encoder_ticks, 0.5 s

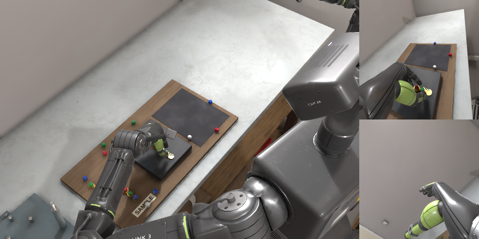R joints 40 36 34 133 -97 85 -86, 368 -255 489, 30 95 6, 95 -30 7, 96, tips 15 -12 123, 21 106 124, 4 106 125, -13 107 122, -28 104 102. L joints 57 54 -70 114 77 -49 21, 421 102 60, -22 -28 -93, -78 63 0, 7, tips 15 -31 125, 15 -62 126, 7 -43 73, -10 -41 65, -22 -40 58. Torso joints 384. Camera -157 536 1093, 48 -41 -78, -65 -76 0
2506,2455,2440,3566,945,3015,1069,96,15,-12,123,21,106,124,4,106,125,-13,107,122,-28,104,102,2698,2668,1253,3346,2929,1487,2291,7,15,-31,125,15,-62,126,7,-43,73,-10,-41,65,-22,-40,58,384

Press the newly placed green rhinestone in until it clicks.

2506,2455,2440,3566,946,3015,1069,96,15,-12,123,21,106,124,4,106,125,-13,107,122,-28,104,102,2736,2630,1218,3447,2668,1360,2438,1,15,-41,125,17,-51,126,7,-43,74,-10,-40,66,-21,-39,60,384
